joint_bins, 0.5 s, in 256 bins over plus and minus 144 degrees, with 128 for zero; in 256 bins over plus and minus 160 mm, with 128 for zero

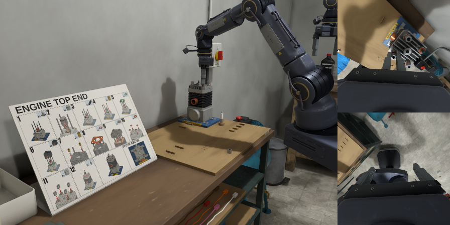R joints -14 5 20 99 -18 88 36, 340 -125 1210, 0 0 -100, 0 -100 0, 110. L joints 12 29 -8 73 -16 72 54, 508 411 1074, 0 1 -100, 93 -37 0, 13. Torso joints 574. Base. Camera -724 959 1298, 92 -28 -27, -29 -96 0

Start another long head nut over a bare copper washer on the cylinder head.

128 128 128 128 128 128 128 255 135 128 139 128 122 129 75 1 128 128 128 128
